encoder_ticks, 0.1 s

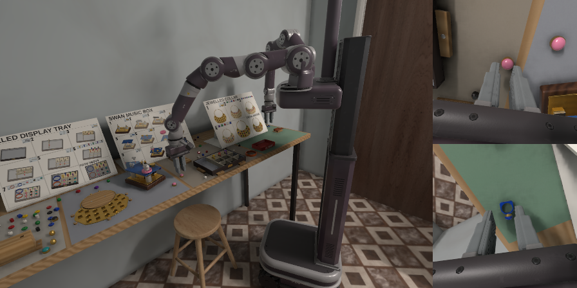R joints 49 50 43 83 0 4 -3, 283 -440 39, 1 -1 -100, 71 70 0, 30. L joints 24 93 -16 68 1 36 -52, 524 388 36, -1 -1 -100, 46 89 -1, 18. Torso joints 896. Base. Camera -18 1133 497, 40 -84 -36, -91 -40 -7
2600,2612,2540,2992,2042,2089,2015,30,2316,3105,1871,2817,2058,2453,1457,18,896,0,0,2048

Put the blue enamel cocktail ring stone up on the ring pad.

2599,2620,2541,2987,2043,2085,2017,30,2316,3105,1871,2817,2058,2453,1457,18,896,0,0,2048
